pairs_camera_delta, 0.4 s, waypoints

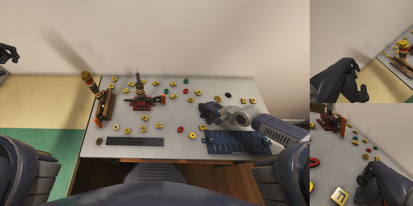R 260 73 718, -16 55 82, -37 -81 46, 24, tips 17 20 106, 16 74 107, 6 44 74, -10 40 66, -21 39 60. L -492 -117 455, 9 51 86, -19 85 -49, 26, tips 16 -19 107, 16 -75 108, 6 -44 74, -10 -40 66, -21 -39 59. Base. Head 1 60. Camera 1415, 0 -50 -87

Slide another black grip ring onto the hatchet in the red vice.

R: position x=+0 y=+1 z=+1 rotation rx=+0.0 ry=-0.1 rz=+0.0 grip=-6 thumb thumb_x=+0 thumb_y=+3 thumb_z=+0 index index_x=+0 index_y=-5 index_z=+0 middle middle_x=+0 middle_y=+0 middle_z=+0 ring ring_x=+0 ring_y=+0 ring_z=+0 little little_x=+0 little_y=+0 little_z=+0 | L: position x=+0 y=+0 z=+0 grip=-1 thumb thumb_x=+0 thumb_y=+0 thumb_z=+1 index index_x=+0 index_y=+0 index_z=+0 middle middle_x=+0 middle_y=+0 middle_z=+0 ring ring_x=+0 ring_y=+0 ring_z=+0 little little_x=+0 little_y=+0 little_z=+0 | base forward=+0 left=+0 turn_left=+0.0
